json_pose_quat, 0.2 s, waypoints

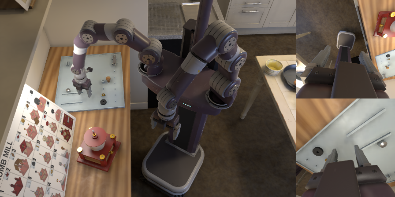R 217 -562 60, 1 -1 -100, 23 -97 1, 56. L 346 55 336, 0 0 -100, 0 -100 0, 94. Base. Camera 883 301 1292, -53 -33 -78, -53 85 0
{"right": {"position": [0.217, -0.562, 0.060], "rotation": [0.005, 0.993, 0.117, 0.003], "gripper": 0.056}, "left": {"position": [0.346, 0.055, 0.336], "rotation": [0.000, -1.000, 0.000, 0.000], "gripper": 0.094}, "base": [0.000, 0.000, 0.000]}

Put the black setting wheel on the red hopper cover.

{"right": {"position": [0.218, -0.564, 0.059], "rotation": [0.004, 0.993, 0.117, 0.002]}, "left": {"position": [0.347, 0.053, 0.336], "rotation": [0.001, -1.000, 0.000, 0.001]}, "base": [-0.005, 0.019, -0.002]}
